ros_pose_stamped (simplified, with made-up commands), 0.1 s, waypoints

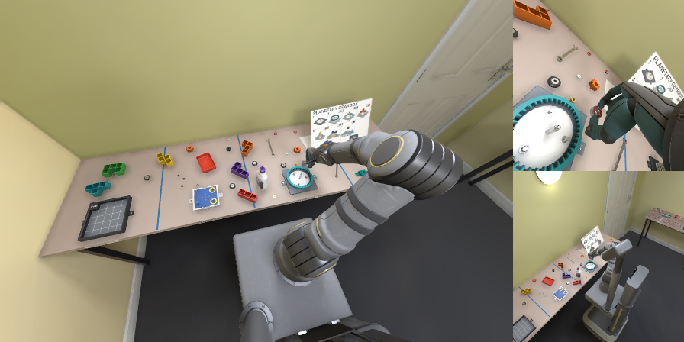R 424 -199 87, 1 -1 -100, 98 -21 1, 8, tips 15 24 90, 15 53 91, 5 38 53. Base. Camera 9 142 716, 55 -13 -82, -23 -97 0
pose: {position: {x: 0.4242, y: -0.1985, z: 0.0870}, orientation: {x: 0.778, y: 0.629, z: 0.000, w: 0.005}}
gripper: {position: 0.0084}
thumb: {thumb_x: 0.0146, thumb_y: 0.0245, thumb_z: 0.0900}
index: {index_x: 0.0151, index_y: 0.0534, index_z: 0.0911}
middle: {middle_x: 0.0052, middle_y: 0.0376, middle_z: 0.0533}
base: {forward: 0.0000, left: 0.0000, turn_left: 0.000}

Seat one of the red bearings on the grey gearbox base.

pose: {position: {x: 0.3923, y: -0.2005, z: 0.0509}, orientation: {x: 0.758, y: 0.652, z: -0.003, w: 0.002}}
gripper: {position: 0.0000}
thumb: {thumb_x: 0.0148, thumb_y: 0.0284, thumb_z: 0.0885}
index: {index_x: 0.0157, index_y: 0.0496, index_z: 0.0892}
middle: {middle_x: 0.0052, middle_y: 0.0377, middle_z: 0.0532}
